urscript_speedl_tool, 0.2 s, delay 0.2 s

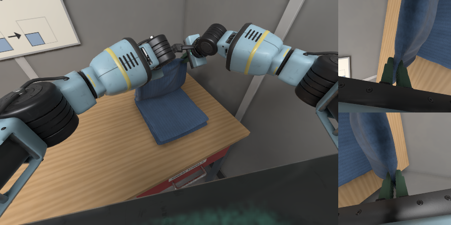R 65 360 637, -34 68 64, -31 -73 61, 7. L -94 360 554, -33 69 65, 31 72 -61, 8. Base. Head -12 48. Camera 1439, 0 74 67, 100 0 0

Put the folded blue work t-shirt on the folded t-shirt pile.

speedl(in_tool([-0.001, -0.115, -0.011, 0.04, 0.00, 0.00]), a=5) # right
rq_move(243) # right
speedl(in_tool([-0.001, 0.115, -0.009, -0.06, -0.02, 0.03]), a=5) # left
rq_move(244) # left
set_base([0.000, 0.000, 0.00])
set_head([0.00, 0.00])
